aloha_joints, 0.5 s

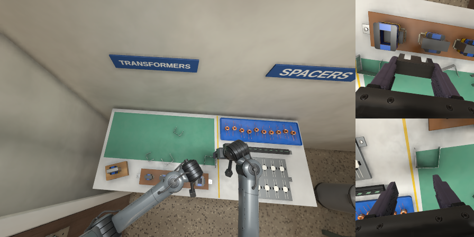R joints -18 -6 9 113 -38 -93 28, 320 -233 925, 3 1 -100, 1 100 1, 69. L joints -3 4 -55 98 -5 -93 54, 239 -55 906, 0 0 -100, 10 99 0, 65. Torso joints 627. Base. Head 0 69. Camera 216 0 1734, 36 0 -93, 0 -100 0
[-0.056, 0.077, -0.963, 1.711, -0.091, -1.615, 0.951, 0.69, -0.314, -0.100, 0.165, 1.966, -0.671, -1.623, 0.496, 0.73, 0.627, 0.000, 0.000, 0.000, 0.001, 1.201]

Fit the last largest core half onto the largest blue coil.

[0.001, 0.003, -1.160, 1.625, -0.018, -1.616, 1.104, 0.63, -0.219, -0.132, 0.292, 1.891, -0.687, -1.666, 0.370, 0.73, 0.626, 0.000, 0.000, 0.000, 0.000, 1.201]
